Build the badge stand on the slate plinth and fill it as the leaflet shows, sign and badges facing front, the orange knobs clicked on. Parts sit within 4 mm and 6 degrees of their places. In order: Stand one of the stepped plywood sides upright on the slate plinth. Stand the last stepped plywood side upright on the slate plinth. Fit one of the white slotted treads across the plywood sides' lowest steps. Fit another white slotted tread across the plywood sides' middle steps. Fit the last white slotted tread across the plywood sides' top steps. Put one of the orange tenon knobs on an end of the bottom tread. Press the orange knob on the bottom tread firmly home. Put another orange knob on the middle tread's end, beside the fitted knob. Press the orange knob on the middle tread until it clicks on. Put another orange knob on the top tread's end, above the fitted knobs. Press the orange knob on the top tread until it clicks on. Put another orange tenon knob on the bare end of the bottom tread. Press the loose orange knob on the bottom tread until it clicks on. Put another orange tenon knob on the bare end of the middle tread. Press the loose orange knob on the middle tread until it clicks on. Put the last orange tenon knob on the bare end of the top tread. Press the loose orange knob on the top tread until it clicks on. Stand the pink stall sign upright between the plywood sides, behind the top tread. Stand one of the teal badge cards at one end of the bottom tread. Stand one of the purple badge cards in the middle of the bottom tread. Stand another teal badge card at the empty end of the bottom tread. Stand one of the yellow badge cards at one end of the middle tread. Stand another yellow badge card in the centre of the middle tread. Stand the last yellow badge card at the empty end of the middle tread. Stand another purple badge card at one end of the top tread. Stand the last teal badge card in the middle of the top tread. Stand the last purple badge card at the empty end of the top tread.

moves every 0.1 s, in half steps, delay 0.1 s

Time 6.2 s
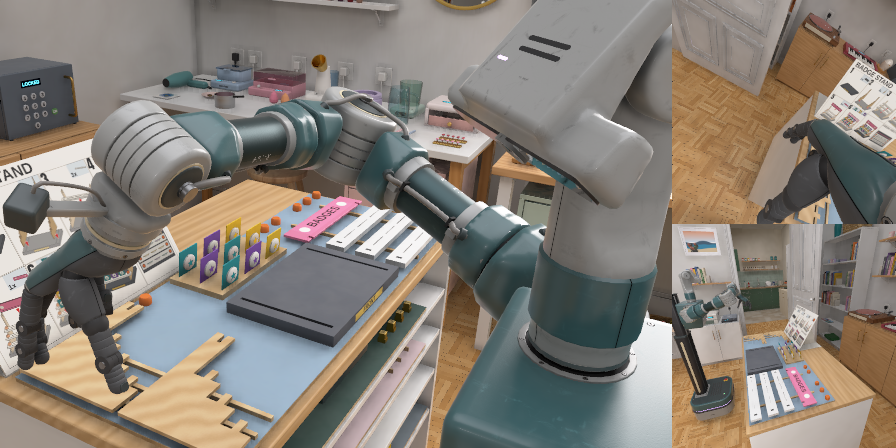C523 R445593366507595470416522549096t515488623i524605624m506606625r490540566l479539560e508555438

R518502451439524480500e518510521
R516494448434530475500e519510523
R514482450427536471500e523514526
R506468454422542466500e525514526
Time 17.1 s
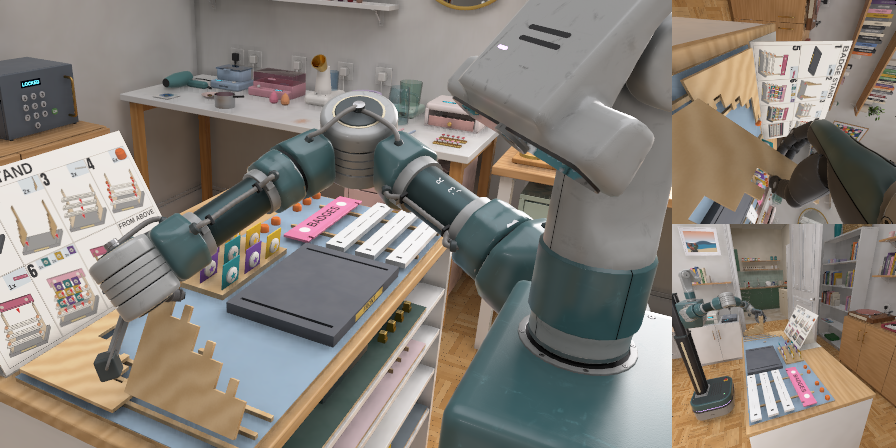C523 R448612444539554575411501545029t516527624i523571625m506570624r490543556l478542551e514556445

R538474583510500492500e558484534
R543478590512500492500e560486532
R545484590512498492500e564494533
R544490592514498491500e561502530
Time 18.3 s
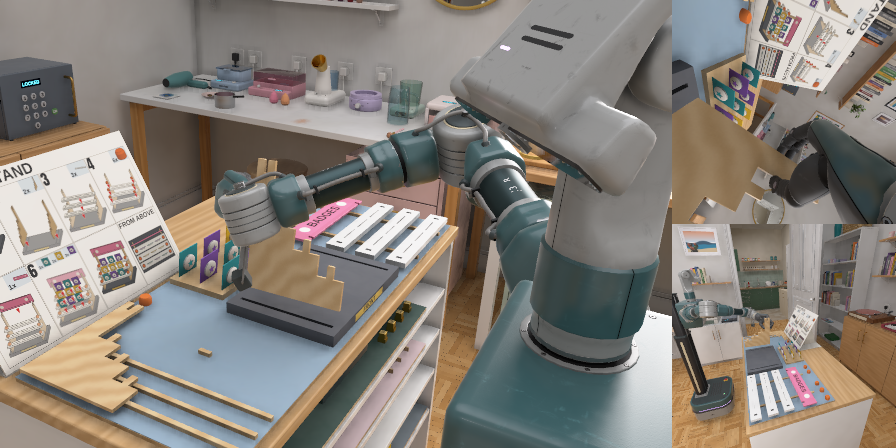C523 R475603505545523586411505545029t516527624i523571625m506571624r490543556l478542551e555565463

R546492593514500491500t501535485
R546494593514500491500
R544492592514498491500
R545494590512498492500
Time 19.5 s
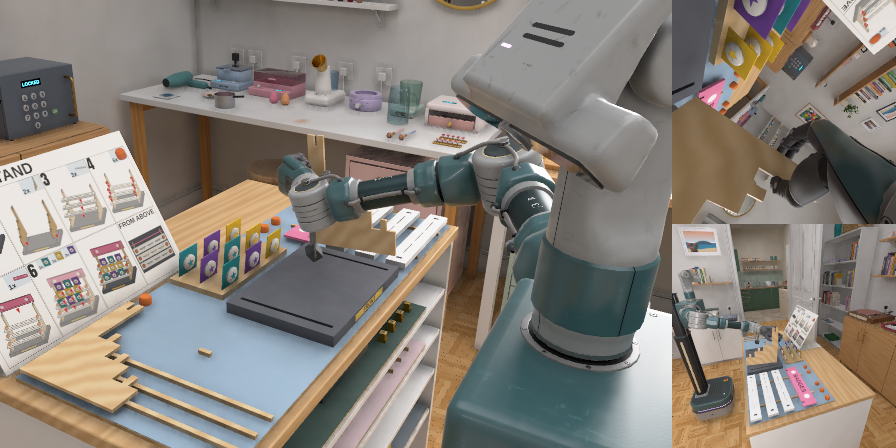C523 R494607547546500589411507546029t514527624i523570625m506571625r490543556l478542551e567575465

hold
hold
hold
R501498496
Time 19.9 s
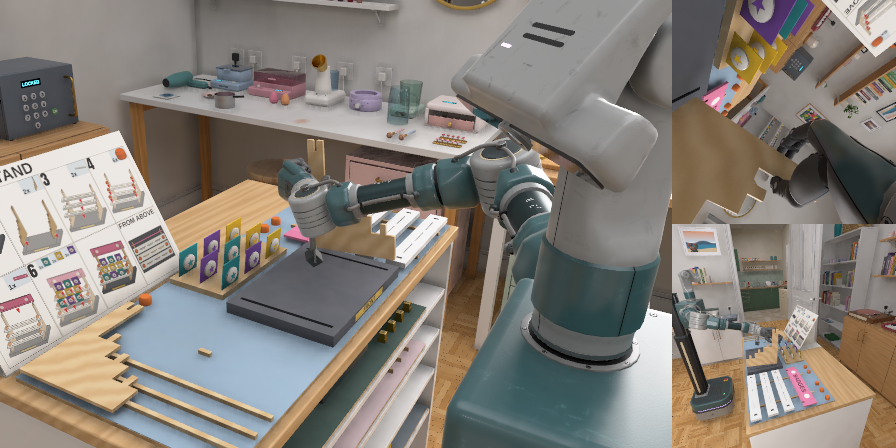C523 R494608547546500589411507546029t514527624i523570625m506571625r490543556l478542551e567575465

R501500496502500500500t504534486
R500502498502500502500
R500504498502500502500
R500504498502500502500
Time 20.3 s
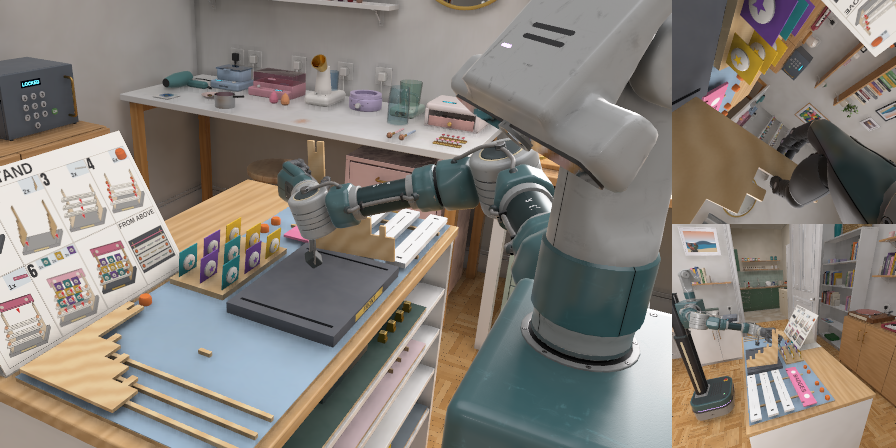C523 R494609547546500589411506546029t515527624i523571625m506571625r490543556l478542551e566576465

R500502498502500502500
R501502496
R503504497
R503504497
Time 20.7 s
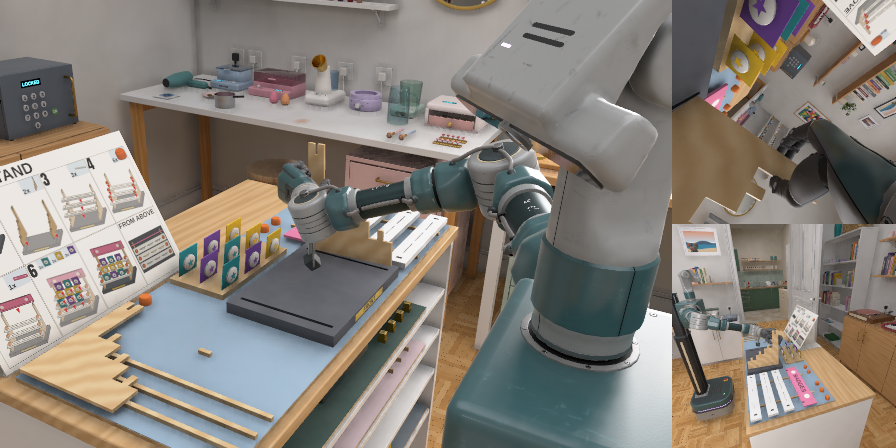C523 R494610547546500589411504546029t516527624i523571625m506571625r490543556l478542551e566576465

R500502498
R500502498
R501502496
R501500496
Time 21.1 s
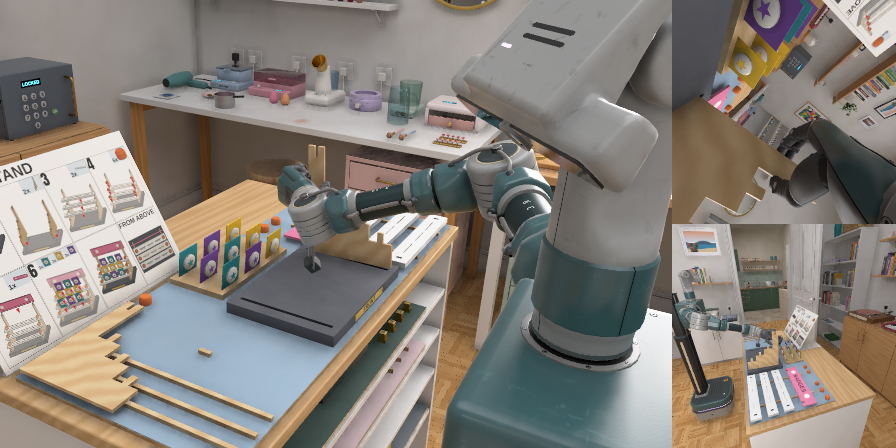C523 R494612547546500589411505546029t516527624i523571625m506571625r490543556l478542551e566577465

R498500498502500502500
R494498501503500505500
R492498500505500505500
R492498500505500505500
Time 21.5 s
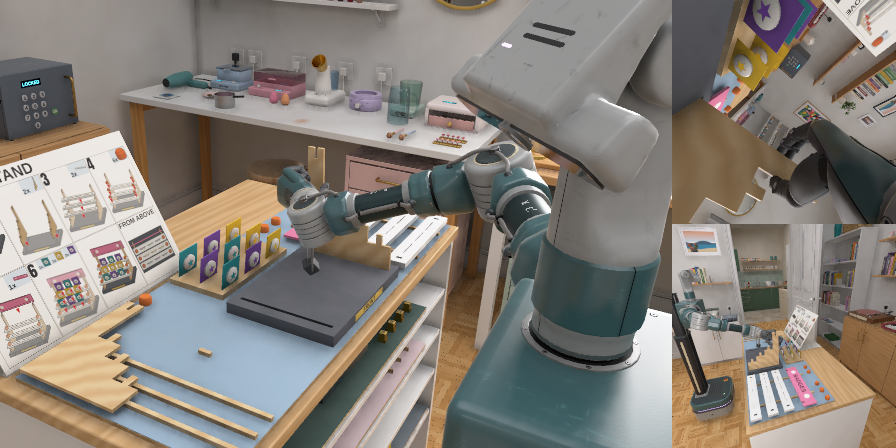C523 R493612548546500589411502546029t515527624i524570625m507571625r490543556l478542551e564577465

R494500501505500505500
R494500499503500507500
R499502496503500507500
R506504493503500505500
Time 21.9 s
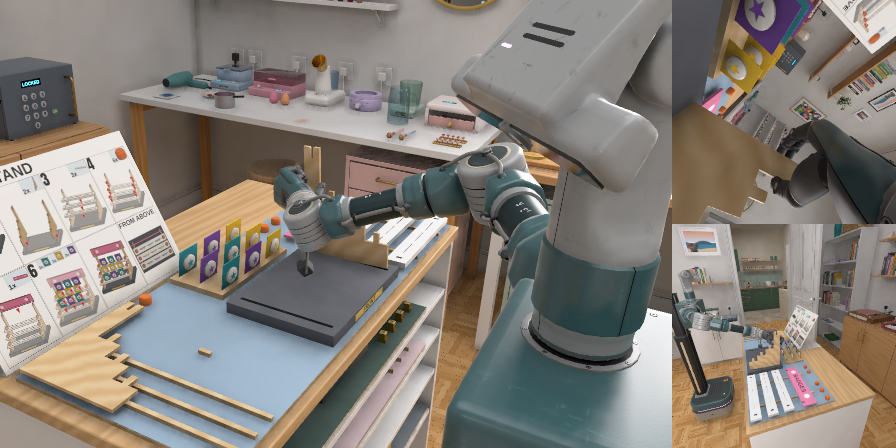C523 R492612548546500589411497546029t513527624i524570625m507571625r490543556l478542551e562578465

R508506494503500505500t506535486i498483495
R508506494503500503500
R506508493503500503500
R506506493
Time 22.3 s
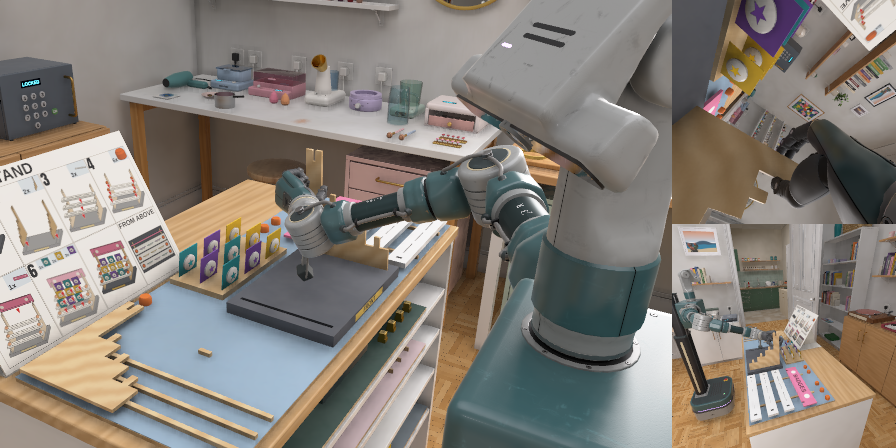C523 R493614547546499589411494545029t513527624i524570625m507571625r490543556l478542551e563579465

R503504495500500498500
R503504497
R500498498500500500500
Rt507535485
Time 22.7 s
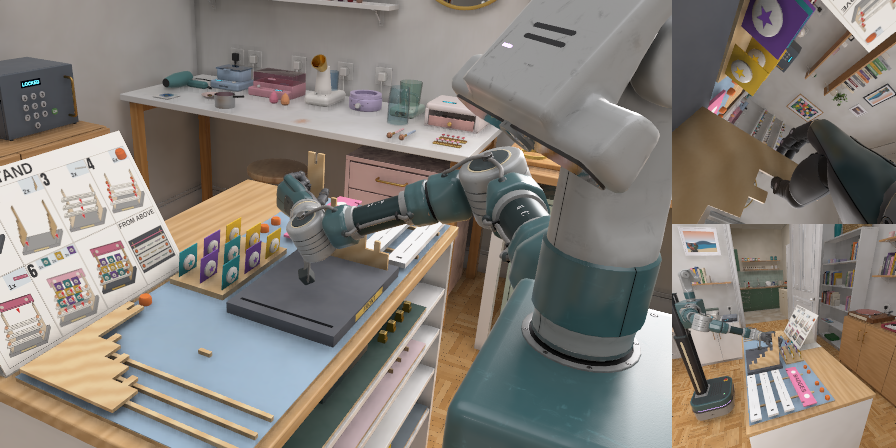C523 R494615547545498589411493545029t513527624i524570625m507571625r490543556l478542551e563579465

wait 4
Rt506532488i498484495m499484494
Rt503515496i499493498m499492498
R500500498t500499500i500501500m500500501
Rm500501500
R500498498t500499500i500502500m501502500
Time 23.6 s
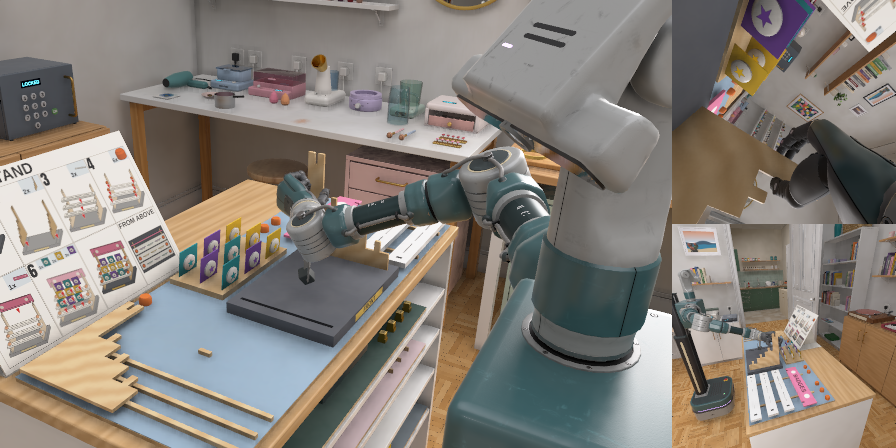C523 R494615547546499589411493545032t513524624i524571625m506572626r490543556l478542551e563579465

Rt501499499i500502500m500502499
Rt501497500i500504500m500504500
Rt501491500i500507500m500507500r500498504l501498502
Rt501491500i500504500m500505500r500499503l500499503
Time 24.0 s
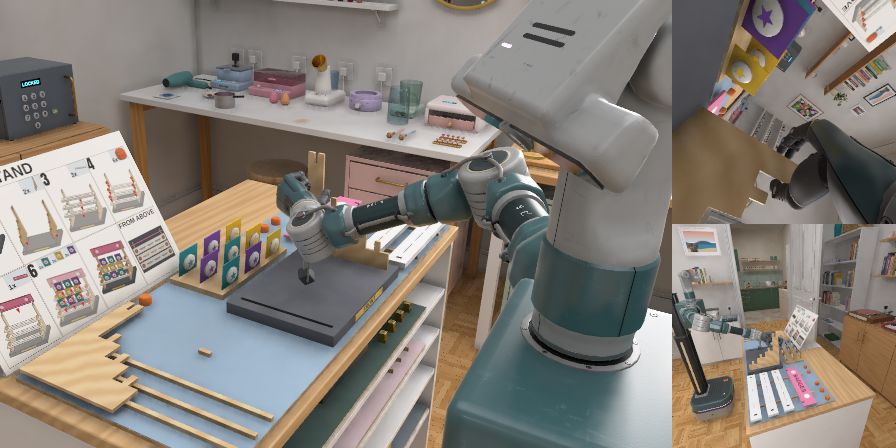C523 R494615547546499589411494545038t514522624i524574625m507575625r490543556l478542551e563579465

Rt501495500m500501500r500498507l501498506
Rt501499500
R500492492r500500504l500500503
R497486487r500500502l500500502
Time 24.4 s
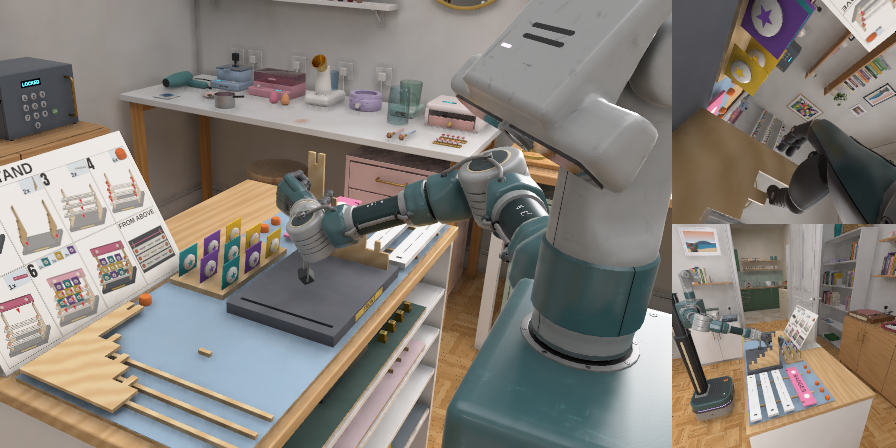C523 R493615547546499589411493545047t515515624i524577625m507578625r490540563l479539557e564579465

R492474480t500501500r500500502l500500502
R488464471500500502500
R478468460495500503500r500500502
R468482454488500506500t500499500i500502500m500502500
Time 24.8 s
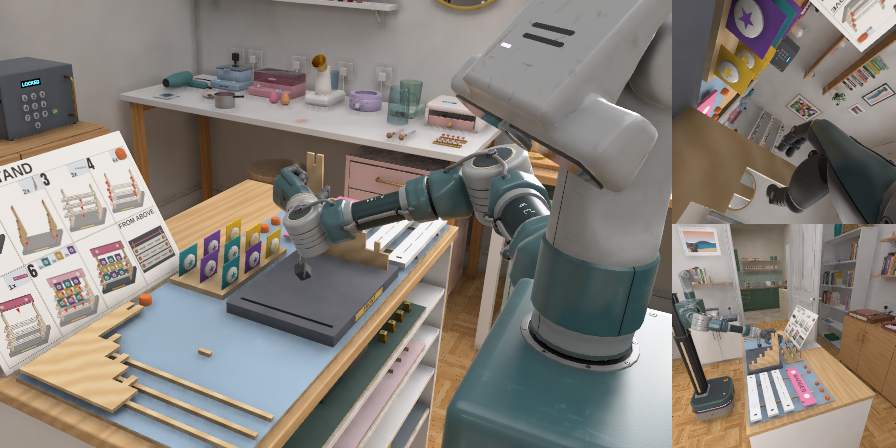C523 R491609542545500589411493545046t515516624i524577625m507577625r490541565l478539559e564578465

R454496442479500510500t500497500i500503500m500503500
R444506432472498514500e467488499
R437512426468498515500e462486497
R437514426468500515500e456490496
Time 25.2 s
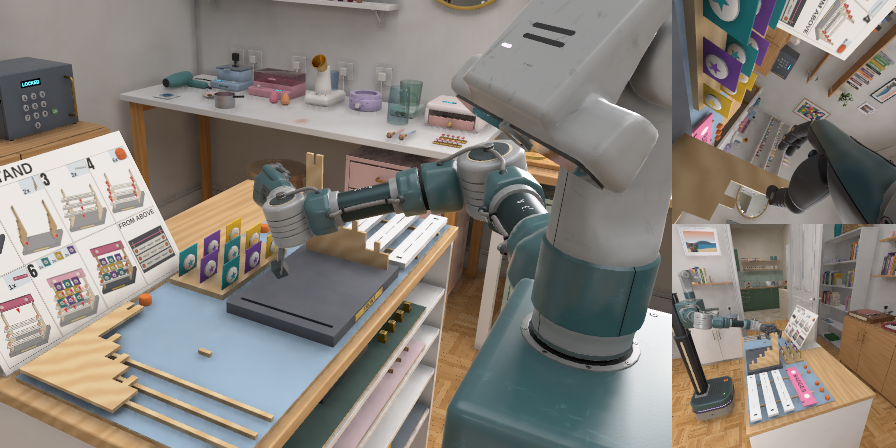C523 R481610529544518588411494545051t515514624i524580625m507580625r490541566l478539559e558575465

R437516426468500515500e454496496
R437516428468498515500e456496494
R438518428466498515500e459494493
R438516428465500517500
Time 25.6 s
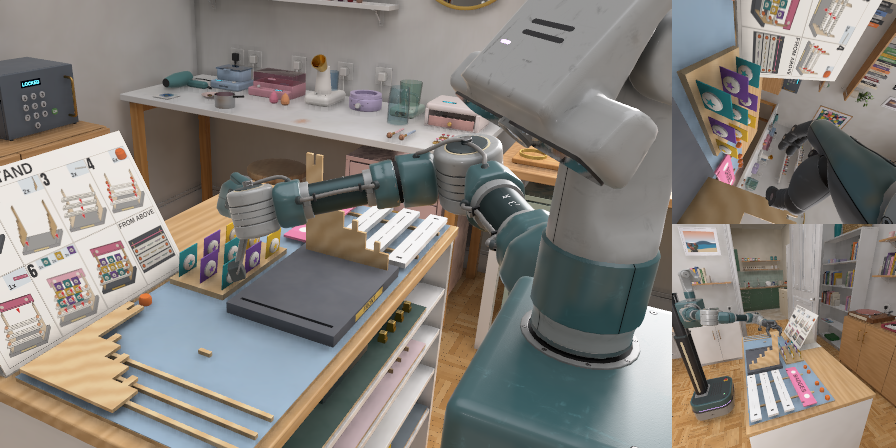C523 R466615514540544581411496546052t515513624i524580625m507580625r490541566l478539559e549574464

R437516426467500517500
R439518426468498515500
R440518429468498515500
R440518431465500517500e456506488
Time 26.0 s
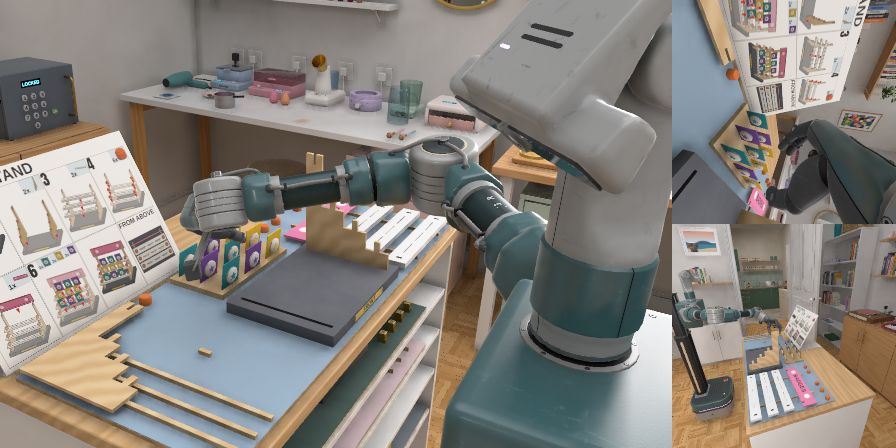C523 R453620498533567567412497546052t515513624i524580625m507580625r490541566l478539559e540575461

R438520430465500517500e458506486
R438520430468498515500e460506485
R440522431468498515500
R440520431467500517500
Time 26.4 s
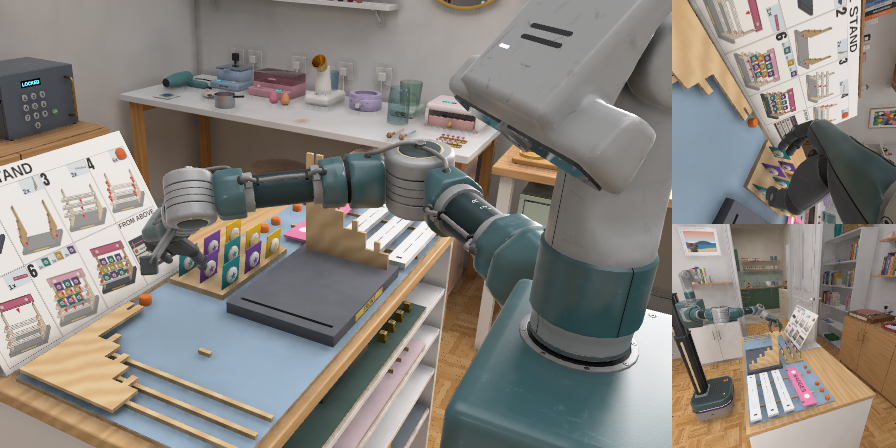C523 R439626482524585547411499546052t515513624i524580625m507580625r490541566l478539559e530576458

R442522431467500517500
R442522431468498515500
R442524431468498515500
R440524431467500517500e466524480
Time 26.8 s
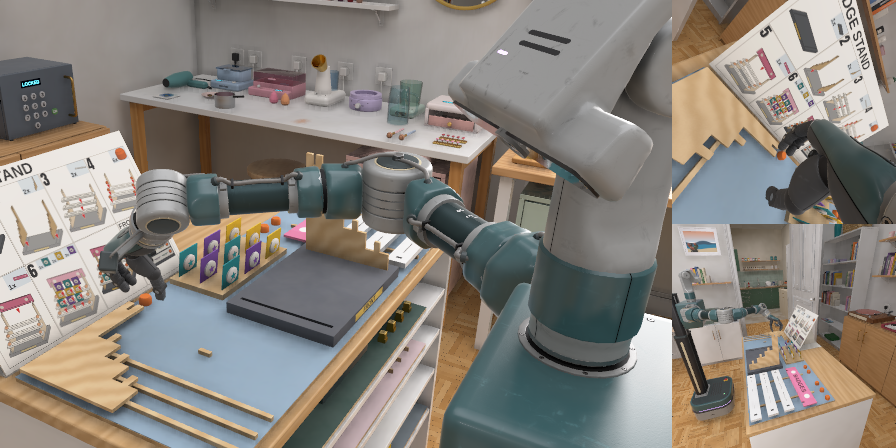C523 R425631466513596525411500546052t515513624i524580625m507580625r490541566l478539559e523581455

R444524438470500516500e466518480
R453524444475498513500
R468528460481500510500
R483528476488500506500
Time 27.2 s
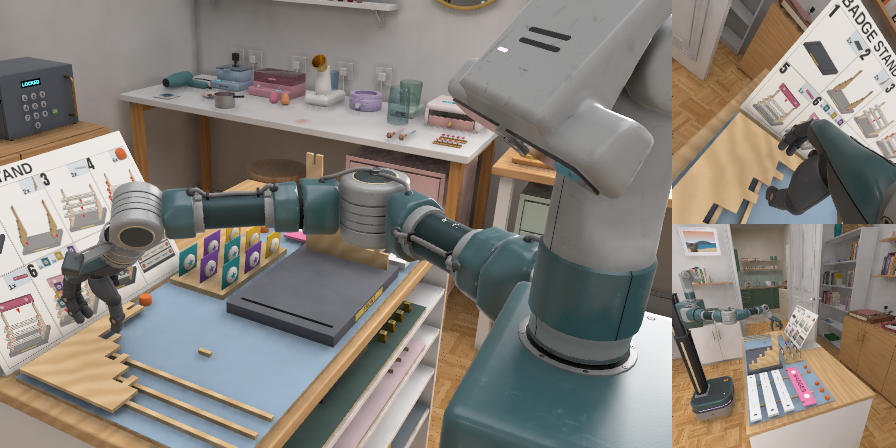C523 R413637453503600503411501545052t515513624i524580625m507580625r490541566l478539559e517586451

R493528486495500503500
R499524494
R502514498
R502506498500500500500
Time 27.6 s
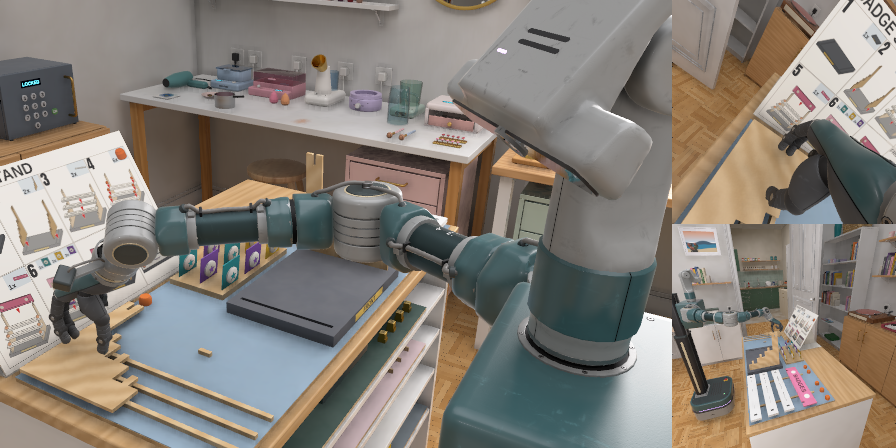C523 R411643451501600500411501546052t515513624i524580625m507580625r490541566l478539559e516589450

hold
hold
R503500497
R505504497
R507510495
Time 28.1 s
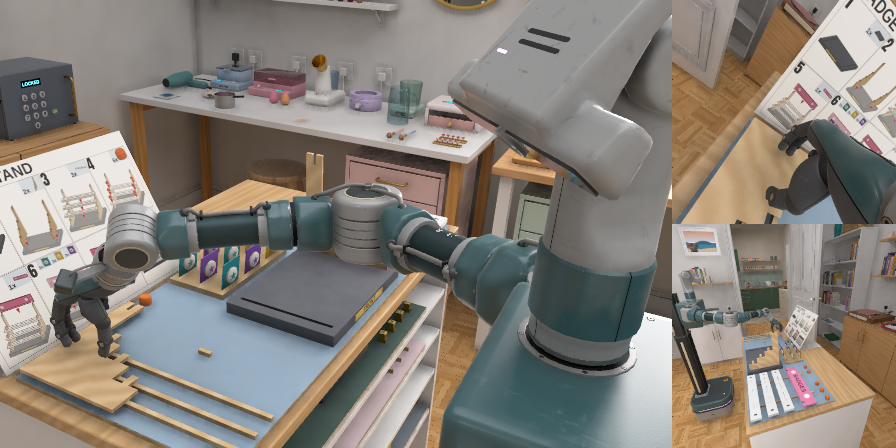C523 R412644451501600500411501546052t515513624i524580625m507580625r490541566l478539559e516589450

R506514493
R503512495
R503508497
hold
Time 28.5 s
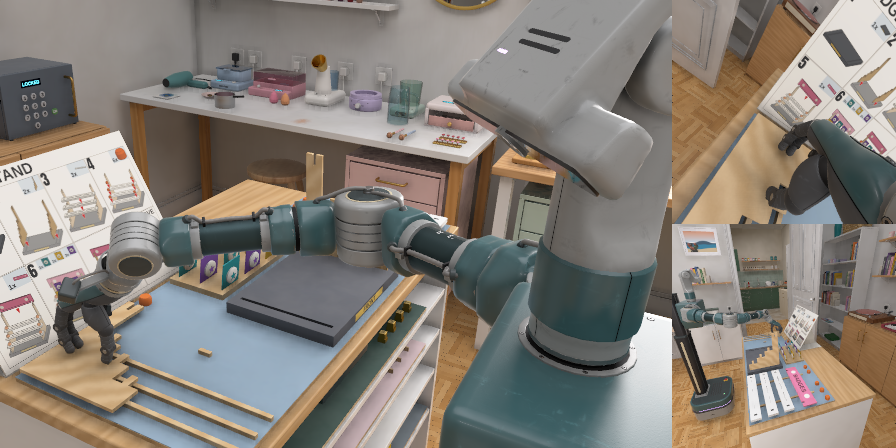C523 R412647450501600500411501546052t515513624i524580625m507580625r490541566l478539559e517590450

hold
R500502498
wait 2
R505502495
R510502492
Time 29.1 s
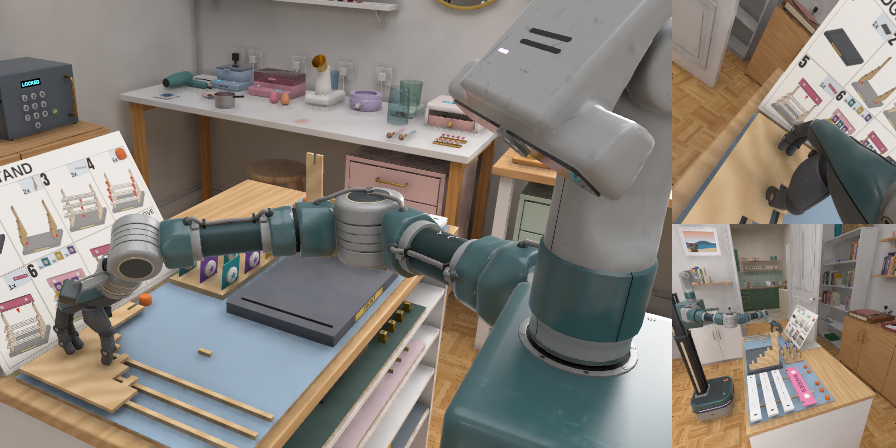C523 R412647450501600500411501546052t515513624i524580625m507580625r490541566l478539559e517590451

R517502489
R524502485m499499500
R526502483m499499501
R526502485
